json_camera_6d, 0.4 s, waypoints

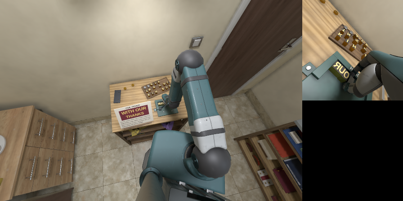R 113 20 1018, 6 47 88, -23 -85 47, 9, tips 15 30 124, 15 62 125, 7 44 63. Base. Head 14 63. Camera 950, 0 -45 -89
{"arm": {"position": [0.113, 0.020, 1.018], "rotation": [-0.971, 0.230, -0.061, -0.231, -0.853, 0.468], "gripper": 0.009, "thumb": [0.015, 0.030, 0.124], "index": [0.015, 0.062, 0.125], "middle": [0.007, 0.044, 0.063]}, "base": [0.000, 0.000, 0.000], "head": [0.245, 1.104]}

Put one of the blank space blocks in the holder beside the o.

{"arm": {"position": [0.107, 0.020, 1.017], "rotation": [-0.972, 0.226, -0.068, -0.231, -0.854, 0.467], "gripper": 0.000, "thumb": [0.016, 0.037, 0.123], "index": [0.016, 0.055, 0.123], "middle": [0.007, 0.044, 0.063]}, "base": [0.000, 0.000, -0.001], "head": [0.243, 1.103]}
